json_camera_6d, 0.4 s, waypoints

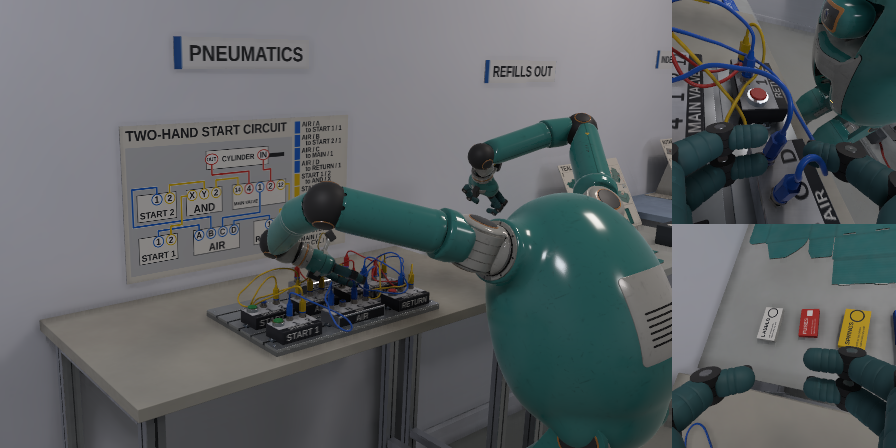R 442 -52 2152, 21 56 80, 77 41 -49, 33, tips 0 -29 129, 12 21 131, -12 21 131. L 62 140 1745, 87 41 26, 31 -5 -95, 24, tips 0 22 130, 12 -19 131, -12 -19 130. Base. Camera 1489, 2 -97 -24
{"right": {"position": [0.442, -0.052, 2.152], "rotation": [0.606, -0.717, 0.345, 0.768, 0.413, -0.489], "gripper": 0.033, "thumb": [0.000, -0.029, 0.129], "index": [0.012, 0.021, 0.131], "middle": [-0.012, 0.021, 0.131]}, "left": {"position": [0.062, 0.140, 1.745], "rotation": [0.379, -0.910, 0.166, 0.306, -0.046, -0.951], "gripper": 0.024, "thumb": [0.000, 0.022, 0.130], "index": [0.012, -0.019, 0.131], "middle": [-0.012, -0.019, 0.130]}, "base": [0.000, 0.000, 0.000]}

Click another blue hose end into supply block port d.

{"right": {"position": [0.358, -0.008, 2.127], "rotation": [0.652, -0.392, 0.649, 0.757, 0.282, -0.590], "gripper": 0.023, "thumb": [0.000, -0.021, 0.130], "index": [0.012, 0.019, 0.131], "middle": [-0.012, 0.018, 0.131]}, "left": {"position": [0.040, 0.089, 1.721], "rotation": [0.531, -0.845, -0.066, 0.199, 0.200, -0.959], "gripper": 0.024, "thumb": [0.000, 0.021, 0.129], "index": [0.012, -0.019, 0.131], "middle": [-0.012, -0.019, 0.131]}, "base": [0.000, 0.000, 0.000]}
